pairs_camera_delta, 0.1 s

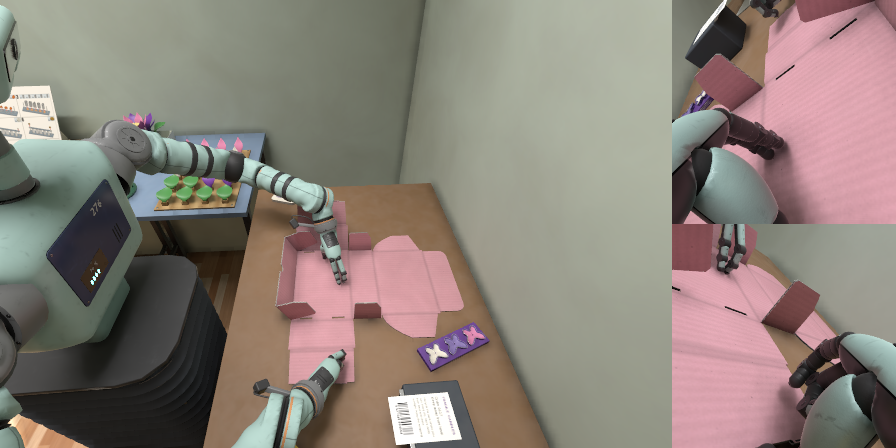R -14 326 701, 10 46 88, 67 -68 28, 31, tips 10 9 91, 13 68 91, 5 36 63. L -10 127 911, 4 75 66, -45 -58 68, 81, tips 13 12 102, 17 -89 104, 4 -89 105. Base. Camera 725, -1 -73 -68

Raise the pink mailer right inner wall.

R: position x=+2 y=-7 z=+0 rotation rx=+2.8 ry=+0.3 rz=+0.4 grip=-4 thumb thumb_x=+10 thumb_y=+4 thumb_z=-2 index index_x=+0 index_y=+0 index_z=+0 middle middle_x=+0 middle_y=+0 middle_z=+0 | L: position x=-1 y=+13 z=+12 rotation rx=+0.3 ry=-0.7 rz=+1.0 thumb thumb_x=+1 thumb_y=-6 thumb_z=+1 index index_x=+0 index_y=+0 index_z=+0 middle middle_x=+0 middle_y=-4 middle_z=+0 | base forward=+0 left=+0 turn_left=+0.0
